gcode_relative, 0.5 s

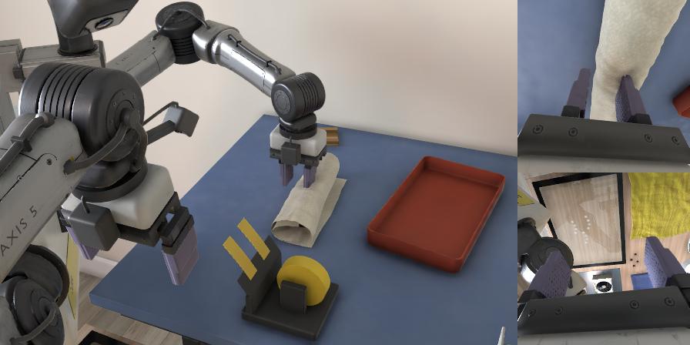R 203 -284 302, 12 17 -98, 80 -60 0, 94. L 504 158 64, 0 0 -100, 79 -62 1, 34. Base. Camera 226 -755 669, 18 83 -53, 97 -23 -3

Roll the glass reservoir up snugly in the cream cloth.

T2 G91 G1 X27.0 Y-20.6 Z10.6 A-0.5 B-0.5 C0.0 S34.4
